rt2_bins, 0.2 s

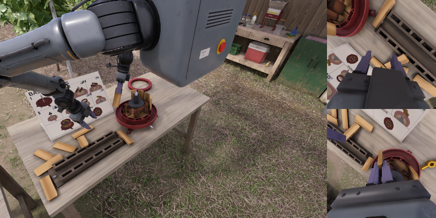R 437 -2 1021, 2 29 -96, 71 -68 -19, 11. L 386 226 938, -5 -38 -92, -47 83 -31, 59. Base. Camera -317 477 1610, 49 -60 -63, -73 -68 8

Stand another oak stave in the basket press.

0 151 105 124 102 120 190 255 139 153 112 162 113 69 95 128 128 128
